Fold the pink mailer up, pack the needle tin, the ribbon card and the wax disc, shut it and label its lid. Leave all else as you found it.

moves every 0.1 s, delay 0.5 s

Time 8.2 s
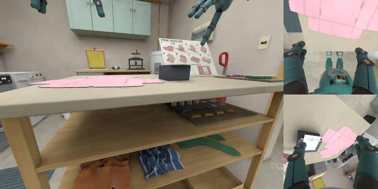C514 R549470350447585503442467426126t500425646i512574647m488574647e616458294 L456462327499600500598501521126t500575645i512426647m488426647e414418268 E487515

R467498510511485489500e467479513
R471497509510486488500e467479510
R475494508510488488500e469479507
R478492507510489488500e472479503
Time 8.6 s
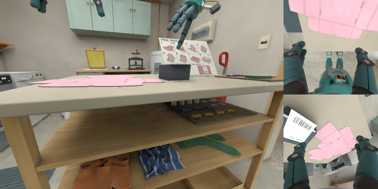C514 R533472357459591502461484409126t500425646i512574647m488574647e601451304 L456461327499600500598501521126t500575645i512426647m488426647e414418268 E487515

R482489506510490489500e475480501
R485488506509491489500e477480498
R488489505508493490500e480481497
R490489504508494492500e484484497
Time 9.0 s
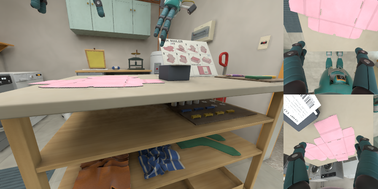C514 R520472361475596509481504402126t500425646i512574647m488574647e586443309 L456462327499600500598501521126t500575645i512426647m488426647e414418268 E487515

R492490503507495493500e486487497
R494491503505496494500e488490497
R495493502504497495500e490492498
R497495501503498497500e495494498
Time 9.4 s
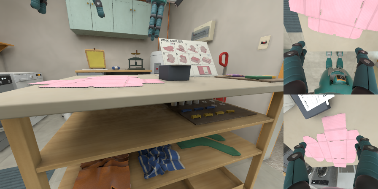C514 R513466365490597521498521402126t500425646i512574647m488574647e576434309 L456462327499600500598501521126t500575645i512426647m488426647e414418268 E487515

R499498501
hold
R500500500500500499500
hold
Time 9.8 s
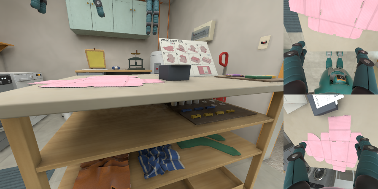C514 R511463366497596528505528404126t500425646i512574647m488574647e570429307 L456461327499600500598501521126t500575645i512426647m488426647e414418268 E487515

hold
R500508508t500507500i500494500m500494500 L486508515504489497500t500493500i500507500m500507500
R500517515t500512500i500488500m500488500 L473515531507478494500t500488500i500512500m500512500
R498521518t500511500i500489500m500489500 L467519537508474493500t500488500i500512500m500512500
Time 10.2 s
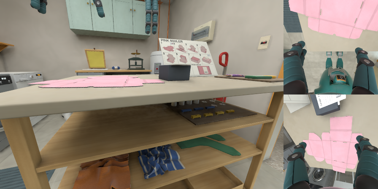C514 R510462366498596529507529405126t500425646i512574647m488574647e570428307 L456462327499600500598501521126t500575645i512426647m488426647e414418268 E487515

R498519517t500509499i500490499m500490499 L467519536509474494500t500490500i500511500m500511500
R500519516t500507500i500489500m500489500 L468518534510474494500t500493500i500511500m500511500
R499519517501501501500t500506500i500489500m500489500 L469517534510474494500t500495500i500511500m500511500
R499520517t500506500i500488500m500488500 L469518535509475494500t500495500i500511500m500511500
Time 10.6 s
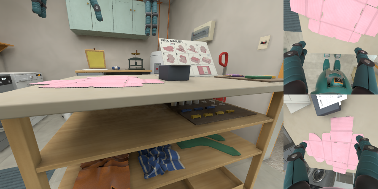C514 R510466369498596529507529405119t500431646i512568647m488568647e568430309 L450465334503600505593495537119t500569646i512433647m488433647e410421268 E487515

R499519517t500506500i500489500m500489500 L469518536509475493500t500494500i500511500m500511500e496511504
R499520517t500507500i500489500m500489500 L469518536509474493500t500492500i500511500m500511500
R499519517t500508500i500490500m500490500 L469518535509474494500t500492500i500510500m500510500
R499519517t500509500i500495500m500495500 L469519535509474494500t500491500i500505500m500505500
